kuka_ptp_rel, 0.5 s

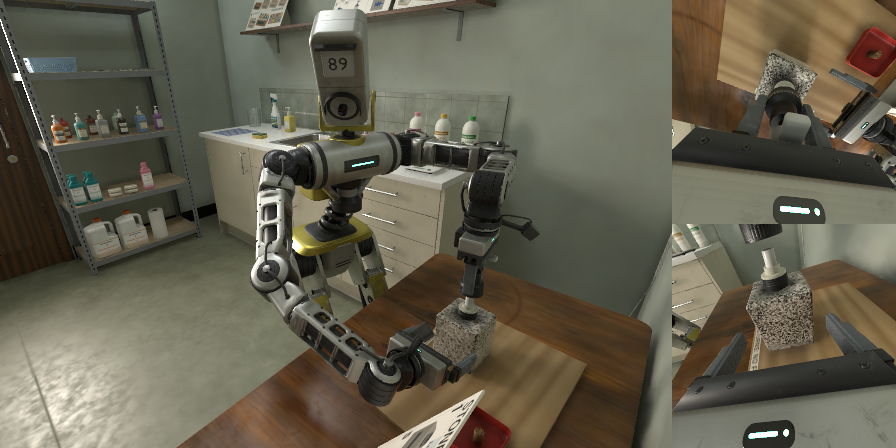R joints 52 27 -60 49 -44 80 -102, 510 -82 92, -15 96 -24, 99 16 0, 110. L joints 92 10 -87 73 -89 94 83, 495 6 204, 0 1 -100, 34 -94 0, 48. Torso joints 367. Base. Camera 871 -566 626, -77 48 -41, 54 84 -2

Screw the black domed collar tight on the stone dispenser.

L: PTP_REL {A1 -3.06, A2 -0.30, A3 -1.81, A4 -0.69, A5 -1.89, A6 -2.75, A7 -0.49}
L: GRIP(38.1)
